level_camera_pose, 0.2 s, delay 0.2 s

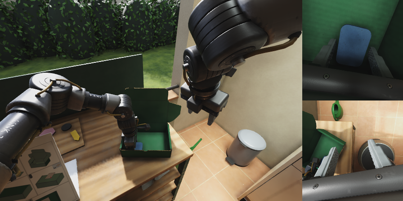R 158 301 298, 23 95 21, 67 0 -74, 60. L -89 636 393, 9 100 0, -1 0 -100, 64. Base. Head 3 39. Camera 1512, 0 63 78, 100 0 0
R540575324523595521567500426060 L478659348509600500499500400064 B500500500 E500500

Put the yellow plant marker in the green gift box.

R539575324 L476639348509600500500500400064
